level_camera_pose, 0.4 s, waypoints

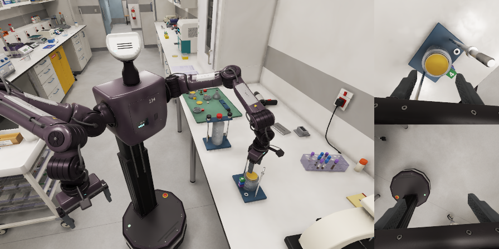R -315 587 337, 0 100 0, -69 0 -72, 110. L 324 728 642, 0 100 0, -72 0 -69, 68. Base. Camera 901, -1 59 81, 100 1 0
R421647334500600500431500428110 L581682411500600500428500431068 B500500500

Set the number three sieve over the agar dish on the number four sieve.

L581660413500600500428500431068
